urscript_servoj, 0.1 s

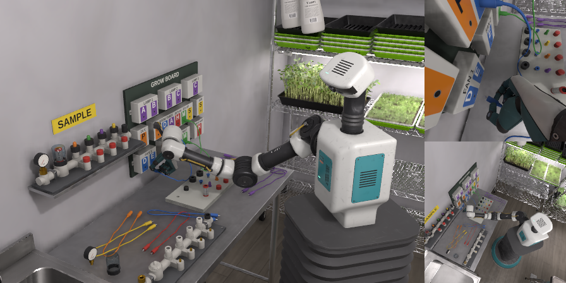R joints 40 30 76 1 -102 139, 552 -543 107, 66 -8 -75, -64 -58 -50, 1, tips 22 35 107, 18 56 108, 7 45 63, -10 43 56, -22 41 51. Torso joints 341. Base. Camera 709 1118 975, -22 -89 -40, -97 23 0
servoj([0.7047, 0.5165, 1.3251, 0.0256, -1.7865, 2.4299])
rq_move(252)
set_thumb([0.022, 0.035, 0.107])
set_index([0.018, 0.056, 0.108])
set_middle([0.007, 0.045, 0.063])
set_ring([-0.010, 0.043, 0.056])
set_little([-0.022, 0.041, 0.051])
set_torso([0.341])
set_base([0.000, 0.000, 0.0000])

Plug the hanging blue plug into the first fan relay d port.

servoj([0.7130, 0.5170, 1.3110, 0.0251, -1.7839, 2.4304])
rq_move(254)
set_thumb([0.023, 0.048, 0.100])
set_index([0.020, 0.046, 0.102])
set_middle([0.007, 0.046, 0.063])
set_ring([-0.010, 0.042, 0.056])
set_little([-0.021, 0.041, 0.052])
set_base([0.000, 0.000, 0.0005])
